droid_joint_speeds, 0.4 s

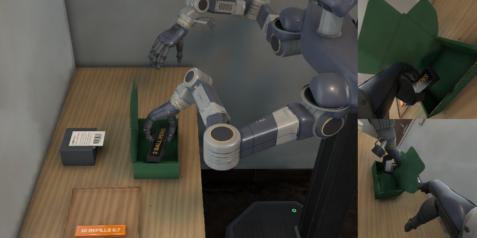R joints 73 90 -73 101 106 -58 -20, 501 -232 1020, 18 12 -97, 68 70 22, 96, tips 15 -12 123, 21 106 124, 4 106 125, -13 107 122, -28 104 102. L joints 18 87 -90 95 48 -88 59, 527 49 903, 5 30 -95, -98 22 1, 39, tips 16 -19 124, 21 -73 125, 4 -74 126, -13 -69 121, -27 -70 110. Torso joints 499. Base. Camera 478 1131 1830, -1 -79 -62, -100 1 0

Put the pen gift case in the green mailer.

[0.00, 0.02, 0.01, 0.00, 0.01, -0.01, 0.01, 0.00, 0.000, 0.000, 0.000, 0.000, 0.000, 0.000, 0.000, 0.000, 0.000, 0.000, 0.000, 0.000, 0.000, 0.000, 0.000, -0.61, 0.01, 0.02, -0.57, 0.03, -0.32, 0.40, 0.74, 0.000, 0.000, 0.000, 0.000, 0.000, 0.000, 0.000, 0.000, 0.000, 0.000, 0.000, 0.000, 0.000, 0.000, 0.000, -0.006, 0.000, 0.000, 0.000]
